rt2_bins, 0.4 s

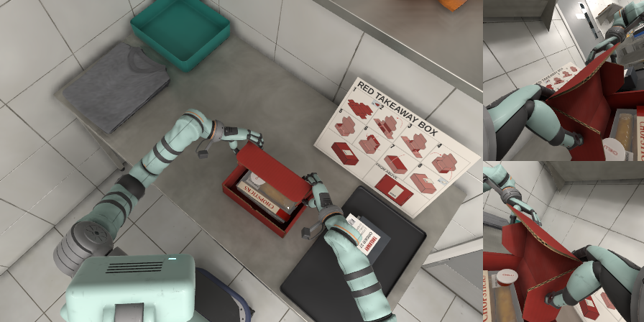R 542 -96 194, 16 51 -85, 77 48 43, 52, tips 12 8 105, 17 73 105, 4 71 105. L 556 108 194, 9 -52 -85, -69 58 -43, 55, tips 12 -5 104, 18 -72 106, 4 -72 105. Base. Camera 154 -128 1185, 33 22 -92, 57 -82 1

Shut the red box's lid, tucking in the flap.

0 108 132 105 118 119 153 70 128 126 127 129 129 128 128 129 128 108 127 106 136 119 103 75 128 130 128 128 125 128 128 125 128 128 128 128
